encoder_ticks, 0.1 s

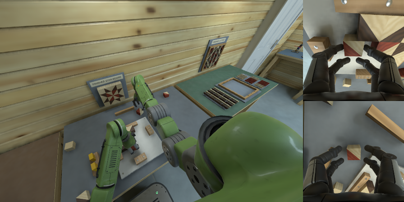R joints 6 37 43 18 139 121 -74, 660 -258 73, 0 0 -100, -90 -45 0, 54, tips 18 -35 146, 18 35 146, -18 35 146, -18 -34 146. L joints -36 -18 64 72 136 140 -14, 394 -78 54, 1 -21 -98, 100 1 0, 45, tips 18 30 147, 18 -31 147, -18 -15 143, -18 14 143. Torso joints 701. Base. Camera 105 -42 712, 62 -36 -70, -50 -86 0
2116,2467,2538,2255,3626,3426,1206,54,18,-35,146,18,35,146,-18,35,146,-18,-34,146,1643,1840,2772,2863,3596,3643,1891,45,18,30,147,18,-31,147,-18,-15,143,-18,14,143,701,0,0,2048

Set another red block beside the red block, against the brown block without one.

2116,2466,2539,2255,3626,3426,1206,54,18,-35,146,18,34,147,-18,34,146,-18,-34,146,1621,1816,2764,2909,3586,3607,1920,54,18,36,147,18,-36,147,-18,-27,145,-18,27,145,701,0,0,2048
